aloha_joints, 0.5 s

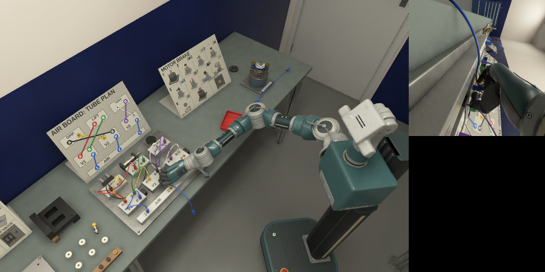R joints 58 47 -72 83 11 -28 -2, 741 -233 871, 74 -44 -51, 55 83 6, 14, tips 17 27 107, 17 68 107, 6 44 70, -10 40 64, -22 39 56. Torso joints 656. Base. Camera 638 520 2100, -8 -61 -79, -99 12 0
[1.011, 0.816, -1.249, 1.454, 0.188, -0.489, -0.041, 0.14, 0.017, 0.027, 0.107, 0.017, 0.068, 0.107, 0.006, 0.044, 0.070, -0.010, 0.040, 0.064, -0.022, 0.039, 0.056, 0.656, 0.000, 0.000, 0.000]

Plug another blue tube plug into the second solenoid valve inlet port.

[0.986, 0.850, -1.221, 1.596, 0.151, -0.601, -0.014, 0.19, 0.017, 0.025, 0.106, 0.017, 0.072, 0.107, 0.006, 0.043, 0.075, -0.010, 0.040, 0.066, -0.021, 0.039, 0.059, 0.656, 0.000, 0.000, 0.000]
